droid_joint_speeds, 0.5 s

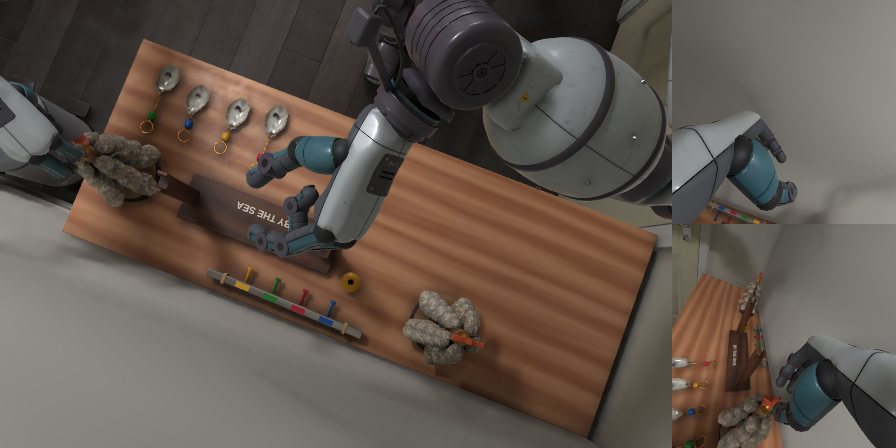R joints 118 71 -108 91 120 -54 -47, 702 -437 309, 1 0 -100, 56 83 1, 24, tips 21 36 153, 33 80 154, 9 80 154. L joints 85 28 -51 121 35 -86 114, 696 -88 549, 33 -74 -59, -92 -40 -1, 20, tips 22 -30 154, 23 -87 155, 9 -54 93. Torso joints 524. Base. Camera 730 10 1166, -7 -3 -100, -36 93 0

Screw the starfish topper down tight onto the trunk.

[-0.05, -0.02, -0.01, -0.01, -0.03, 0.03, 0.03, 0.82, 0.000, 0.004, 0.000, -0.001, -0.004, 0.000, 0.000, -0.004, 0.000, 0.00, 0.00, 0.00, 0.00, 0.00, 0.00, 0.00, 0.83, 0.000, 0.000, 0.000, 0.000, 0.000, 0.000, 0.000, 0.000, 0.000, 0.000, 0.000, 0.000, 0.000]
